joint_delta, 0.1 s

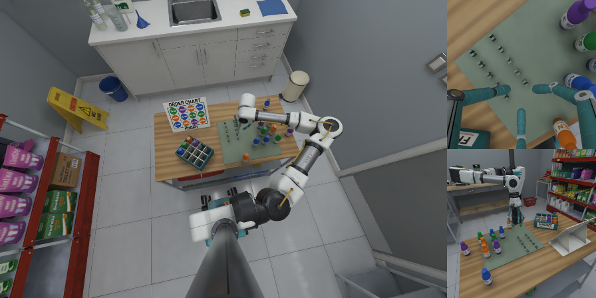R joints 106 59 -106 123 90 -81 -137, 524 -249 956, 6 1 -100, -93 -35 -6, 42, tips 0 -27 199, 24 14 199, -24 13 199. Torso joints 354. Base. Camera 63 -22 1854, 36 -9 -93, -24 -97 0

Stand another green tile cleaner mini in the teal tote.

R516574485475513480470501i500500500m501499500 T499 B500500500
